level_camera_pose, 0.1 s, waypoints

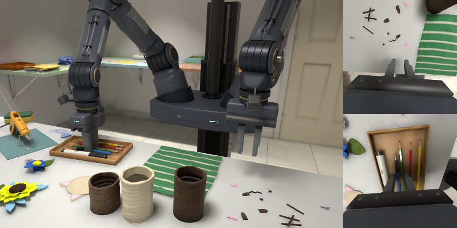R -243 349 709, 0 100 0, 26 0 96, 26. L 191 280 566, 0 100 0, -92 0 38, 24. Base. Camera 1105, 0 32 95, 100 -1 0
R439587427500600500526500596026 L548570392500600500408500538024 B500500500

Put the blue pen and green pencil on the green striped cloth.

R440587427500600500527500596015
